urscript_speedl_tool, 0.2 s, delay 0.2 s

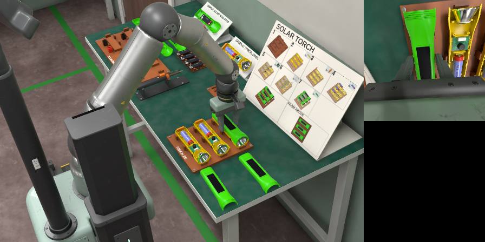R 58 1157 1284, 0 100 0, -89 0 -45, 45. Camera 1206, -6 66 75, 100 9 0

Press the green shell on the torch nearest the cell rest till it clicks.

speedl(in_tool([0.000, 0.000, -0.040, 0.00, 0.00, 0.00]), a=5)
rq_move(128)
